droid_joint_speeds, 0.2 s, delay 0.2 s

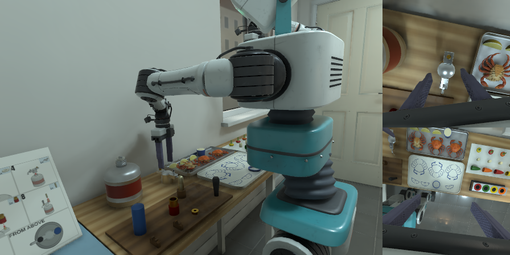R joints 166 62 -129 100 -53 115 -146, 329 -370 482, 0 0 -100, 0 -100 0, 128. L joints 90 5 -112 56 -77 72 68, 564 44 96, 0 0 -100, 32 -95 1, 72. Torso joints 404. Base. Camera -166 671 441, 65 -73 -20, -75 -66 -6

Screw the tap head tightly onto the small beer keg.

[0.00, 0.00, 0.00, 0.00, 0.00, 0.00, 0.00, 0.00, -0.18, -0.09, -0.04, -0.21, -0.04, -0.09, -0.11, 0.44, 0.000, 0.000, 0.000, 0.00]
